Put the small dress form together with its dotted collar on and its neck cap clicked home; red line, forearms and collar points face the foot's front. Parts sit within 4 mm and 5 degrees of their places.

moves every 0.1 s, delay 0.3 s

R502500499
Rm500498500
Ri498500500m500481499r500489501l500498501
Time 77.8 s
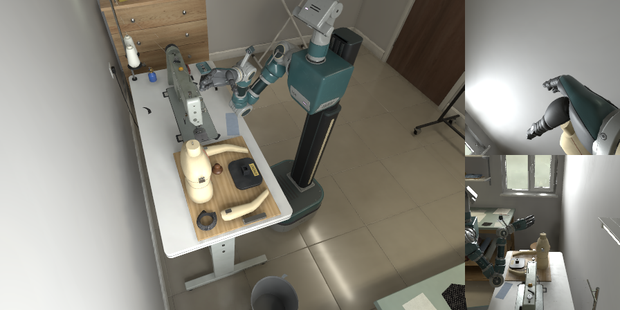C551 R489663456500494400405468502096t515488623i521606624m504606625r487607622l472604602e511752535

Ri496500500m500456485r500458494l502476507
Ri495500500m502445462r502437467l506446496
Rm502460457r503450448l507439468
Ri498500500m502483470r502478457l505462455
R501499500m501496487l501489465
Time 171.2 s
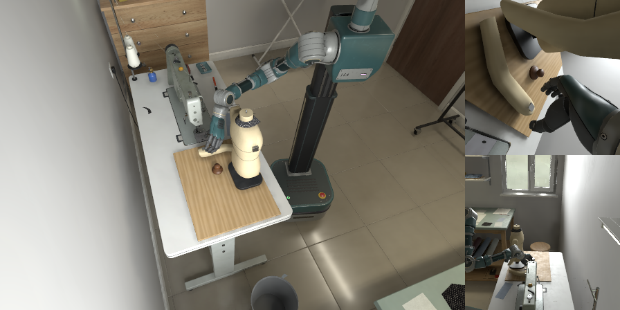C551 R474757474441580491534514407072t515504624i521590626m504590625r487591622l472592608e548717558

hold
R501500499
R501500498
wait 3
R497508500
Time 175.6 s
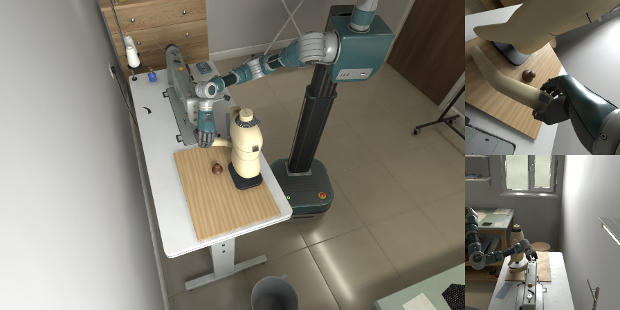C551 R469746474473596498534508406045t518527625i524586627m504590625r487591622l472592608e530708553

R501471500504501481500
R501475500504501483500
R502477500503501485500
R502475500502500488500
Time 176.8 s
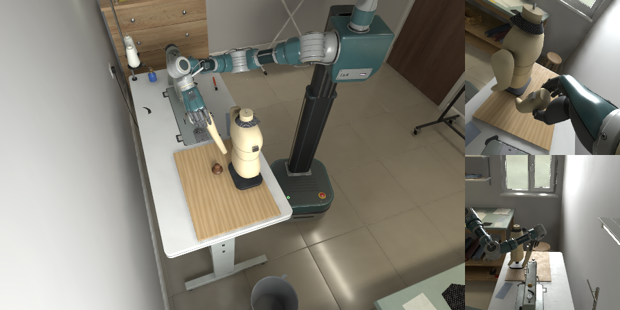C551 R471714474523597509534500406045t518528625i524586627m504590625r487591622l472592608e508692542

R501499498
R500498496
R498497492499498500500
R495495487499497501500
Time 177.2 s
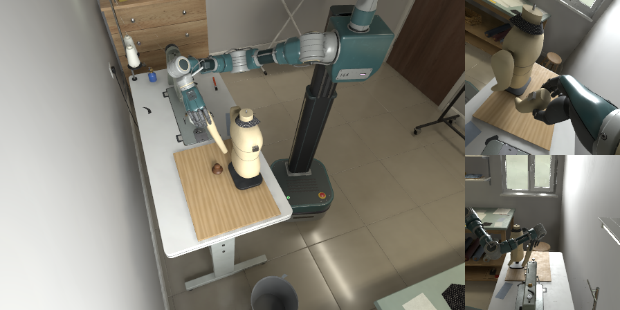C551 R471714474523597509534500406045t518528625i524586627m504590625r487591622l472592608e508691541

R492492480499495502500
R491490474499494503500
R491489466498492504500
R493488460497490504500
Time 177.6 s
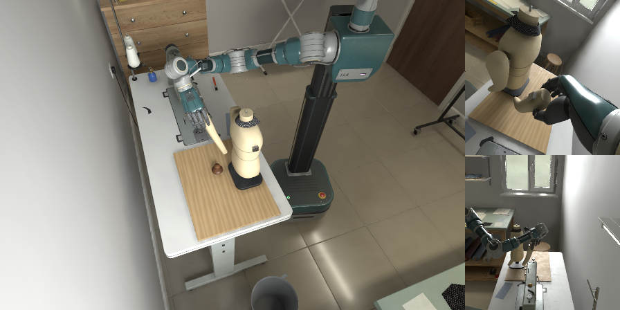C551 R469713470522597508537500407045t518528625i524586627m504590625r487591622l472592608e506690539

R497487454497488504500
R502487450496487505500e484473463
R508487448495486506500e487471466
R515488449495485506500e490472467
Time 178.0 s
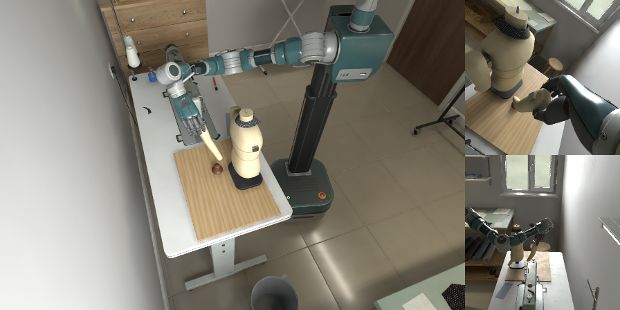C551 R465708456516598508549499413045t518528625i524586627m504590625r487591622l472592608e500684527

R522489451494484505500e493473470
R528490455493483505500e494472473
R533491461493483505500
R537492467492483504500
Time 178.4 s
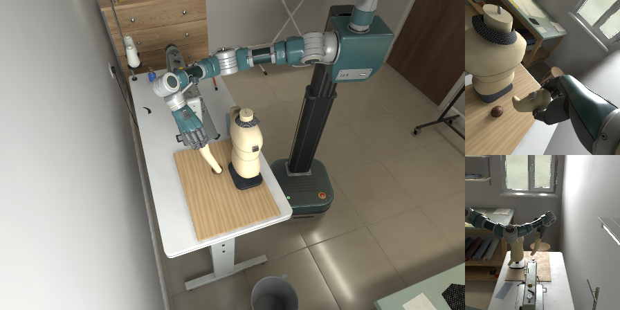C551 R468704433507600504567499425045t518528625i524586627m504590625r487591622l472592608e494673513

R540494473492482503500
R541495479492482503500
R542495485492483502500
R542496491491483502500
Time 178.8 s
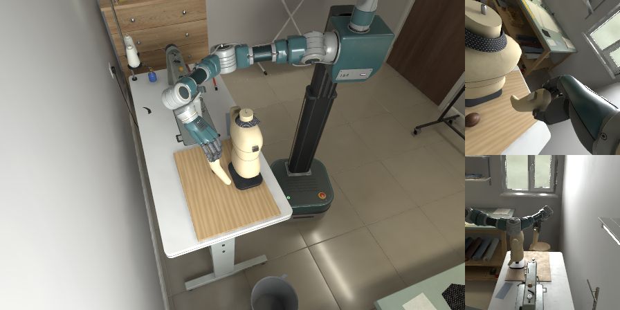C551 R481700416500600495583497444045t518528625i524586627m504590625r487591622l472592608e492663503

R541496496491483501500
R540497501492483501500
R537498505492483500500
R534499508492483500500
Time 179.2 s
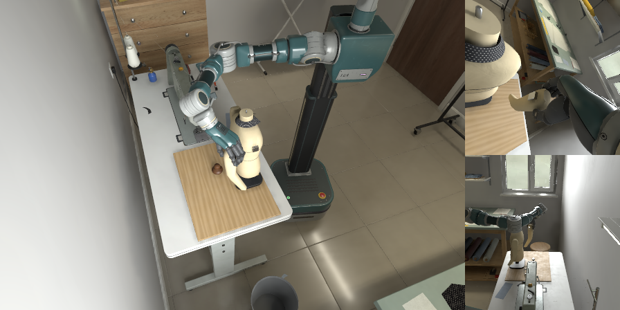C551 R498699409499599483595496468045t518528625i524586627m504590625r487591622l472592608e492659500

R529498510493485499500
R525498511494486499500
R520499511495488499500e500504505
R516500510496491499500
